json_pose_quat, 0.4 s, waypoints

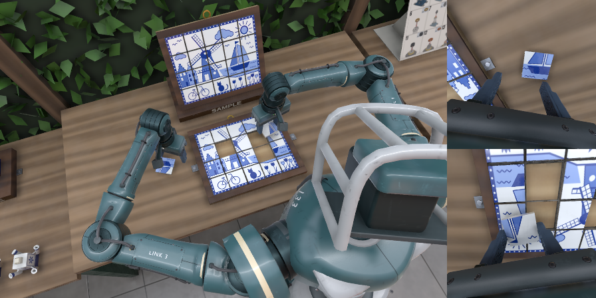R 408 -62 54, 1 -1 -100, -3 100 -1, 54. L 460 264 52, 0 0 -100, 70 72 0, 69. Base. Camera 37 261 864, 40 -17 -90, -46 -89 -4
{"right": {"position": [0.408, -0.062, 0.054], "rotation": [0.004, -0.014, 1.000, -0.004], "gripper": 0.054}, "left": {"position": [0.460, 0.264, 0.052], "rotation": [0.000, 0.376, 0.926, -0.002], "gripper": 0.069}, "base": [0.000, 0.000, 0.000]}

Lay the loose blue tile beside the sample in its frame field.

{"right": {"position": [0.402, -0.021, 0.043], "rotation": [0.004, 0.086, 0.996, 0.001], "gripper": 0.046}, "left": {"position": [0.461, 0.300, 0.039], "rotation": [-0.002, 0.324, 0.946, -0.004]}}
